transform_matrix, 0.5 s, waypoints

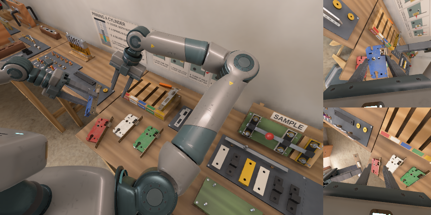R 499 -101 1025, -6 47 -88, -37 -83 -42, 44. L 486 27 999, 0 -70 -71, 0 -71 70, 69. Base. Camera -21 -252 1537, 62 -5 -78, -9 -100 -1
right matrix: 0.928 -0.369 -0.056 0.499 -0.302 -0.830 0.468 -0.101 -0.219 -0.417 -0.882 1.025; gripper: 0.044
left matrix: 1.000 -0.001 0.005 0.486 0.002 -0.711 -0.703 0.027 0.004 0.703 -0.711 0.999; gripper: 0.069
base: 0.000 0.000 0.000

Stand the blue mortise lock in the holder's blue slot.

right matrix: 1.000 -0.007 0.000 0.458 -0.005 -0.708 0.706 -0.032 -0.005 -0.706 -0.708 1.041
left matrix: 1.000 -0.001 0.004 0.486 0.003 -0.709 -0.706 0.027 0.003 0.706 -0.709 1.000; gripper: 0.059
